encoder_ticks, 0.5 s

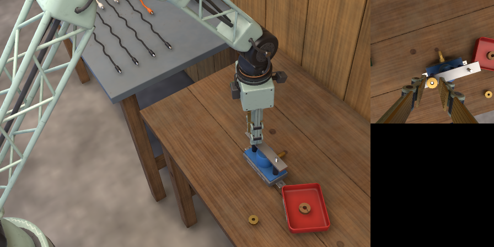R joints 0 39 105 0 36 -154, 790 2 122, 0 0 -100, -43 -90 0, 35. Torso joints 161. Camera 313 -652 1140, 24 60 -76, 86 -50 -12
2046,2495,3238,2046,2459,291,35,161

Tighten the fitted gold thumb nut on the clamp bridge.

2046,2495,3238,2046,2459,290,18,161
